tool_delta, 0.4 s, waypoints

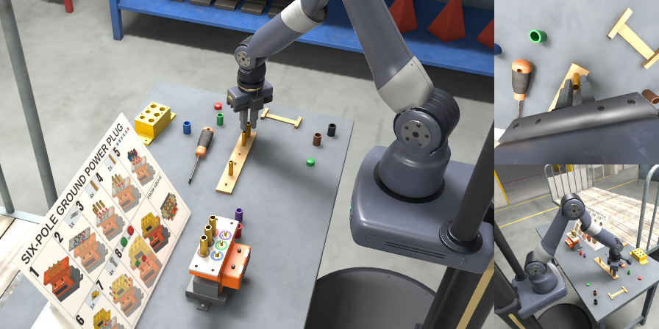R 47 1025 1275, 0 100 -1, 87 0 49, 17. Base. Camera 1893, 3 68 74, 100 -4 0

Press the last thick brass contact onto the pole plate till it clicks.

R500500495500500500490 B500500500
